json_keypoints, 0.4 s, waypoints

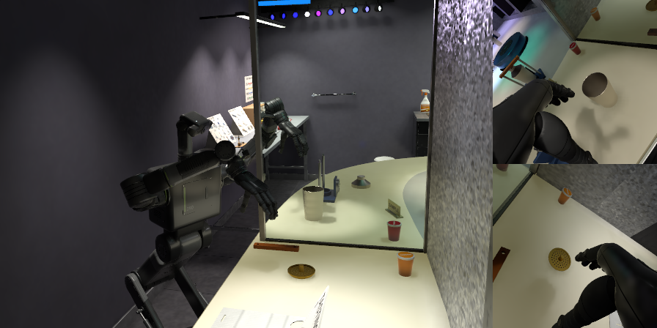R 570 -110 184, 0 0 -100, 96 27 0, 96, tips 15 -12 123, 21 106 124, 4 106 125, -13 107 122, -28 104 102. L 307 373 263, 0 -1 -100, -100 0 0, 96, tips 15 12 123, 21 -106 124, 4 -106 125, -13 -107 122, -28 -104 102. Base. Camera 1516 -1062 663, -70 67 -23, 70 71 -5
{"right": {"points": [570.0, -109.8, 303.9, 514.1, -125.4, 183.9, 625.9, -94.5, 183.9], "thumb": [14.9, -12.1, 123.1], "index": [21.1, 105.7, 124.2], "middle": [4.0, 106.3, 125.3], "ring": [-12.5, 106.7, 121.6], "little": [-28.2, 104.4, 102.2]}, "left": {"points": [307.8, 373.9, 383.1, 249.4, 373.1, 263.3, 365.4, 373.1, 262.9], "thumb": [15.0, 12.0, 123.1], "index": [21.1, -105.6, 124.2], "middle": [4.0, -106.2, 125.3], "ring": [-12.6, -106.9, 121.5], "little": [-28.2, -104.4, 102.2]}, "base": [0.0, 0.0, 0.000]}

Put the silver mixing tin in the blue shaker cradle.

{"right": {"points": [567.7, -117.7, 305.1, 511.9, -133.1, 185.0, 623.7, -102.1, 185.1], "thumb": [14.9, -12.0, 123.1]}, "left": {"points": [304.9, 366.0, 386.1, 246.9, 365.9, 266.1, 362.9, 365.9, 266.1]}, "base": [17.7, 20.4, -0.050]}
